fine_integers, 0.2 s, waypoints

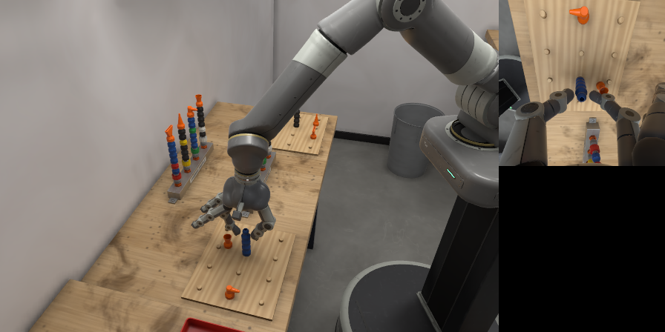R 648 43 88, 5 -2 -100, 92 -40 5, 27, tips 0 -26 176, 30 124 157, 0 24 178, -30 125 157. Base. Camera 708 776 840, -8 -80 -60, -99 12 -2
64769,4250,8833,25914,17014,455,2693,0,-2648,17579,3034,12445,15716,0,2375,17798,-3034,12457,15697,0,0,0

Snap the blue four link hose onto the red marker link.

64770,4244,8846,25913,17015,458,1903,0,-2164,17581,3034,12499,15681,0,1891,17798,-3034,12450,15704,-5,-1,-1
